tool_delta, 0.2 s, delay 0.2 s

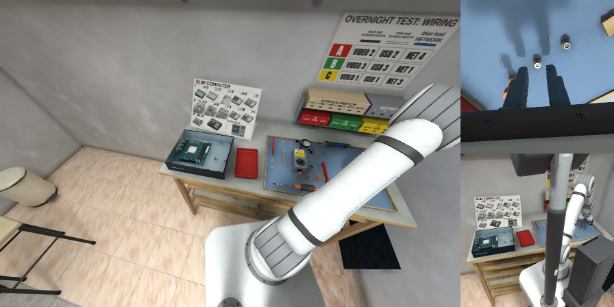R 605 639 377, 0 100 -1, 74 0 -67, 22. Base. Camera 1536, 0 76 64, 100 0 0

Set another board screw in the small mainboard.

R502501510500500500496 B500500500
